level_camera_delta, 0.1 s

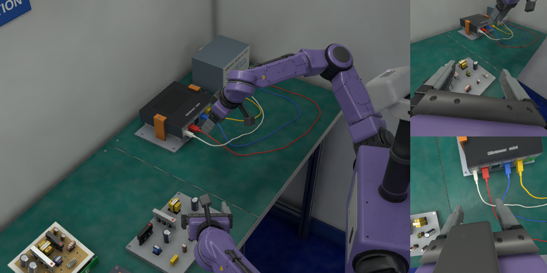R 1 1078 1274, -38 89 26, 56 0 83, 70. L -29 1064 913, -13 39 91, 99 11 10, 94. Base. Camera 2084, -2 67 75, 100 2 0

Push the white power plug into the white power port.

done
